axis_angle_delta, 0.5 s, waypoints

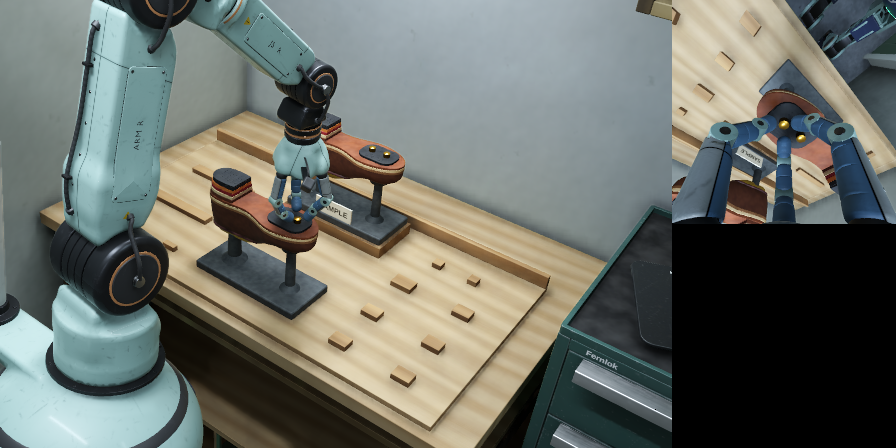R 343 -32 208, 3 3 -100, -26 97 2, 21, tips 0 -19 146, 16 9 146, -16 10 147. Base. Camera -554 -706 962, 69 45 -57, 59 -80 7

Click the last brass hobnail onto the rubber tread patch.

position: 0.1 0.1 0.0; rotation: -0.66 0.75 0.02 2.4; gripper: 2.1; thumb: 0.0 0.1 0.0; index: 0.0 -0.1 0.0; middle: 0.0 0.0 0.0
